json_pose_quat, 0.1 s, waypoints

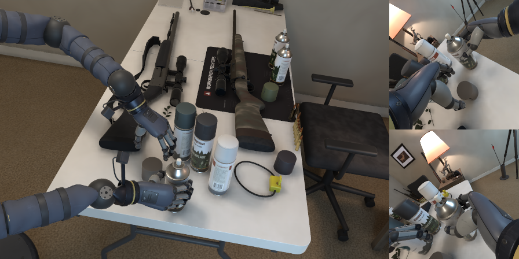R 732 145 114, 32 87 -37, 94 -34 0, 58, tips 15 12 124, 21 84 125, 4 85 125, -12 85 121, -28 80 109. L 642 235 117, 1 0 -100, -97 26 -1, 80, tips 15 1 124, 21 -94 126, 4 -94 126, -13 -95 121, -28 -96 106. Camera 801 -518 879, -4 76 -65, 99 14 10
{"right": {"position": [0.732, 0.145, 0.114], "rotation": [0.321, -0.680, -0.475, -0.458], "gripper": 0.058, "thumb": [0.015, 0.012, 0.124], "index": [0.021, 0.084, 0.125], "middle": [0.004, 0.085, 0.125], "ring": [-0.012, 0.085, 0.121], "little": [-0.028, 0.080, 0.109]}, "left": {"position": [0.642, 0.235, 0.117], "rotation": [0.003, -0.608, 0.794, -0.002], "gripper": 0.080, "thumb": [0.015, 0.001, 0.124], "index": [0.021, -0.094, 0.126], "middle": [0.004, -0.094, 0.126], "ring": [-0.013, -0.095, 0.121], "little": [-0.028, -0.096, 0.106]}}

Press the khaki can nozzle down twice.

{"right": {"position": [0.732, 0.144, 0.113], "rotation": [0.317, -0.682, -0.478, -0.454], "gripper": 0.044, "thumb": [0.016, 0.052, 0.113], "index": [0.020, 0.061, 0.122], "middle": [0.004, 0.072, 0.123], "ring": [-0.012, 0.079, 0.122]}, "left": {"position": [0.665, 0.218, 0.207], "rotation": [0.003, -0.608, 0.794, -0.003], "thumb": [0.015, 0.000, 0.124]}}
